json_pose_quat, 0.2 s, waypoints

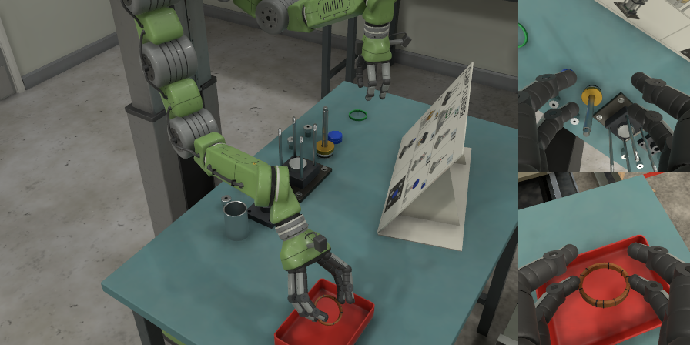R 645 -385 94, 67 -22 -71, -32 -95 0, 47, tips 19 -32 146, 18 31 147, -18 33 147, -18 -33 147. L 422 196 216, 0 0 -100, 70 -72 0, 52, tips 18 34 146, 18 -34 147, -18 -34 146, -18 34 146. Base. Camera 972 -986 935, -49 62 -61, 81 59 -5
{"right": {"position": [0.645, -0.385, 0.094], "rotation": [0.061, 0.912, -0.148, 0.377], "gripper": 0.047, "thumb": [0.019, -0.032, 0.146], "index": [0.018, 0.031, 0.147], "middle": [-0.018, 0.033, 0.147], "ring": [-0.018, -0.033, 0.147]}, "left": {"position": [0.422, 0.196, 0.216], "rotation": [0.001, 0.927, 0.376, 0.000], "gripper": 0.052, "thumb": [0.018, 0.034, 0.146], "index": [0.018, -0.034, 0.147], "middle": [-0.018, -0.034, 0.146], "ring": [-0.018, 0.034, 0.146]}, "base": [0.000, 0.000, 0.000]}

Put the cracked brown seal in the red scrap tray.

{"right": {"position": [0.645, -0.384, 0.057], "rotation": [0.061, 0.912, -0.148, 0.378], "gripper": 0.048, "index": [0.018, 0.032, 0.146], "middle": [-0.018, -0.004, 0.133], "ring": [-0.018, 0.004, 0.133]}, "left": {"position": [0.421, 0.196, 0.216], "gripper": 0.053, "index": [0.018, -0.035, 0.147], "middle": [-0.018, -0.035, 0.147], "ring": [-0.018, 0.035, 0.146]}}
